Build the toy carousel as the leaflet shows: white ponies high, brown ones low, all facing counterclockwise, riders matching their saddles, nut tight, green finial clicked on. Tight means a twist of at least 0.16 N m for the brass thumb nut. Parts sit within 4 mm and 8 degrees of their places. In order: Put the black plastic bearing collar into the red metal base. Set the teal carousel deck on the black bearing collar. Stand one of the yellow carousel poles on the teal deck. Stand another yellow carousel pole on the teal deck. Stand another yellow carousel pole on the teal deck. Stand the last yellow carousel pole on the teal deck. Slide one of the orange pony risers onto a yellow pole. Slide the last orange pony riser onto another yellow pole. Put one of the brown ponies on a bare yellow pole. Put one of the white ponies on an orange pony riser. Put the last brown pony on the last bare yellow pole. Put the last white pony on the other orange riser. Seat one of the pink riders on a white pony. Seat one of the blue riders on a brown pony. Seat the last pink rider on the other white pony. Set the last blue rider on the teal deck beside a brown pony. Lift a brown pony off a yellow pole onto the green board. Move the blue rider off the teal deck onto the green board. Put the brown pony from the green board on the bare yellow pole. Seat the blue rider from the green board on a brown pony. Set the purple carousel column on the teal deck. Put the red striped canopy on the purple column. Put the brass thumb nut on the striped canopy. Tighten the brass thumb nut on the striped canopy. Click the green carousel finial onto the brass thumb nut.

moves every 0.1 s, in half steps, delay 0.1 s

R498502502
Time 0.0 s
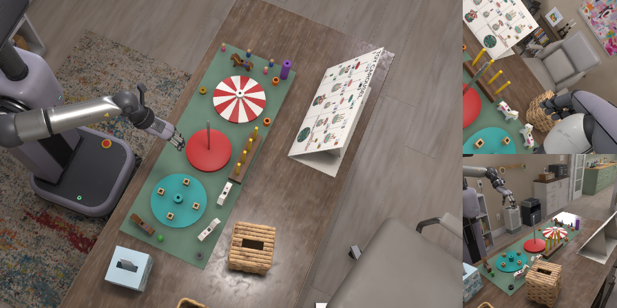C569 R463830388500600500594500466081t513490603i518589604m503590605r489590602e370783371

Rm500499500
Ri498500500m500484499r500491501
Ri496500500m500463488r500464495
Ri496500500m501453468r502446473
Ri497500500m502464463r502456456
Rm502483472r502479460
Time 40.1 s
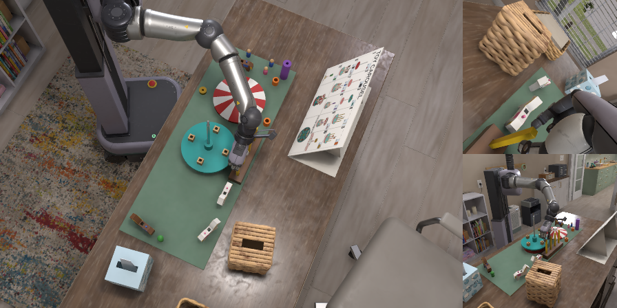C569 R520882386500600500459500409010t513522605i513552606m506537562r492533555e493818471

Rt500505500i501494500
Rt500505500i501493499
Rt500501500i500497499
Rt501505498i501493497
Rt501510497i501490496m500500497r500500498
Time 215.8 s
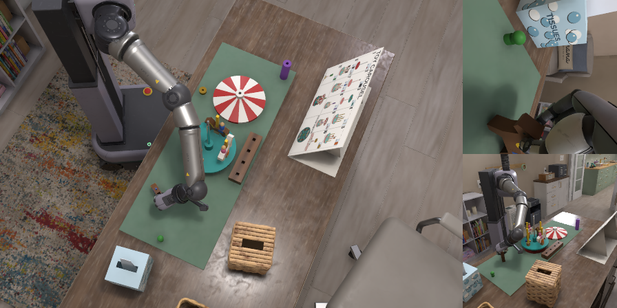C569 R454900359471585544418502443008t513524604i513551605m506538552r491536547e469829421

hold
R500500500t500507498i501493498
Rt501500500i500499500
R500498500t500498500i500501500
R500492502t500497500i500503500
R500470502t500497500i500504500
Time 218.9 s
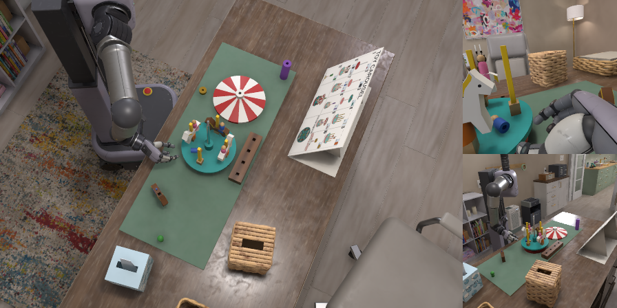C569 R464898403581552526538486408017t513519604i513560606m505536562r491534555e436812399

hold
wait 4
R500504502
R500506502
hold
hold
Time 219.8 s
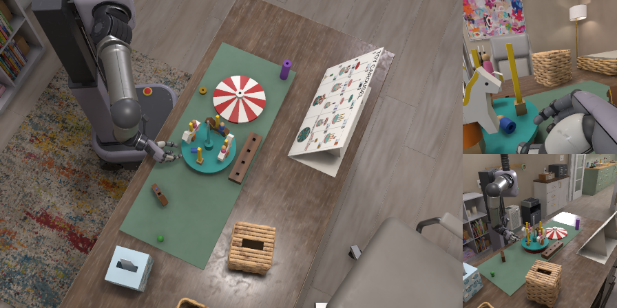C569 R466898403581551527539486409017t513519604i513560606m505536562r491534555e435813399

hold
hold
R516504503500498500500t500503499i500496499
R532506506500496500500t500508499i501491498m500500499r500500499
R546508507500494500500t500503500i500497500m500500501r501500500
R552508507t500506499i500494499m500500499r500500499
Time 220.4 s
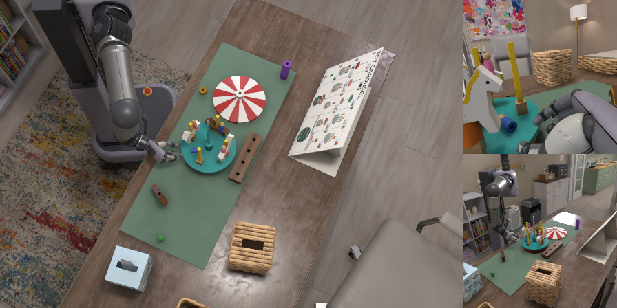C569 R467899404581551527539486409013t513521604i513557605m505536562r491534555e435813399

R550510507t499497501i499504501m500500501r500500501
R548508507
R540508506
R532508506t500498500
R522506505
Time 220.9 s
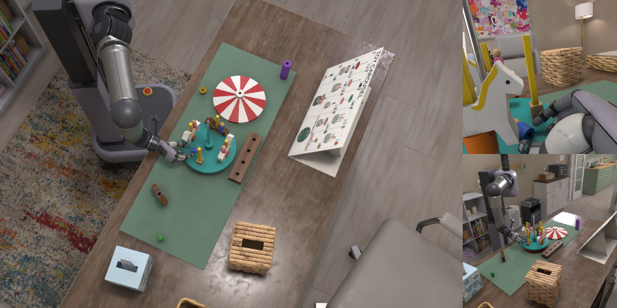C569 R477900405581551529541486410013t512521605i513558605m505536563r492534555e436813399

R514506505
hold
hold
hold
hold
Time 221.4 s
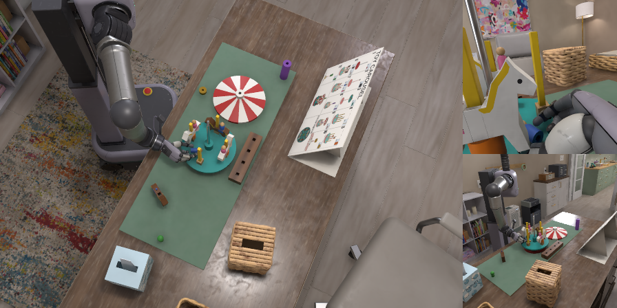C569 R480901405581551529541486410014t512520604i513558605m505536563r492534556e435814399

Rt500505500i500495500
hold
Rt500505500i500494500
Rt500504500i501494500
Rt500502500i500498500
Rt500503499i500495498m500500499
Rt501508498i501492497m500500497r500500498
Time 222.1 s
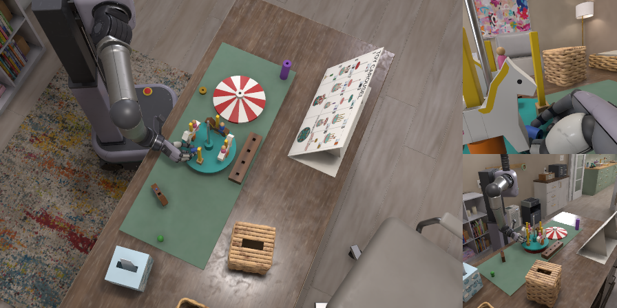C569 R480901405581551529541486410007t513525605i513553606m505536563r492534556e435814399

Rt501510497i502490497
Rt501511497m500500497r500500497
Rm500500497
Ri501490497r500500498
Rm500500497r500500498
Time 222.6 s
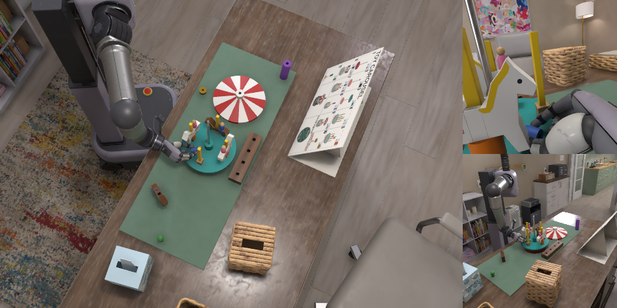C569 R480901405581551529541486410006t513526604i514552605m505537559r492534553e435814399

hold
Rm500500497r500500498
hold
R498502500m500500498r500500498
R494500500
R486498497
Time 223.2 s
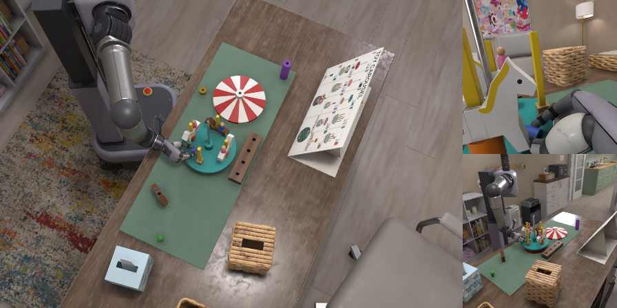C569 R480901405581551529541486410006t513526604i513552605m505537555r492534550e435814399

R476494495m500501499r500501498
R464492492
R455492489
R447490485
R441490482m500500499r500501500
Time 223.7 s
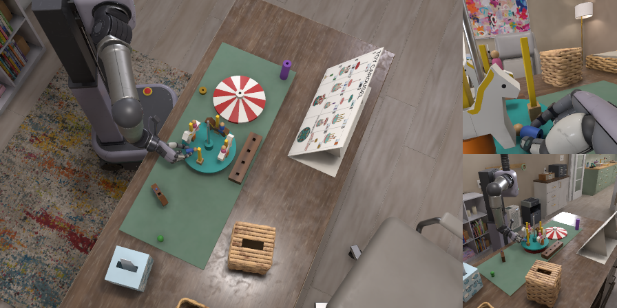C569 R475899404581552529541486410006t513526604i513552605m505538553r492535547e437812399

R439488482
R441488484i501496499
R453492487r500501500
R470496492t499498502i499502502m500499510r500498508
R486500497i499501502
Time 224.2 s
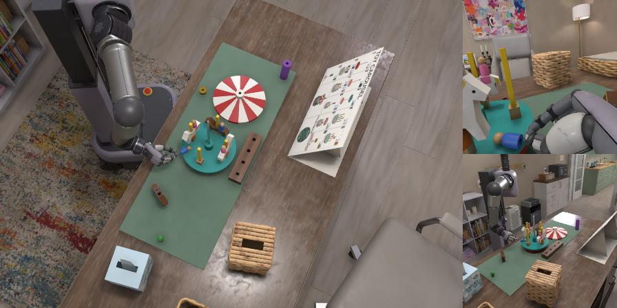C569 R463897400581552529541486410000t513534602i515544603m505538552r492536547e437812399

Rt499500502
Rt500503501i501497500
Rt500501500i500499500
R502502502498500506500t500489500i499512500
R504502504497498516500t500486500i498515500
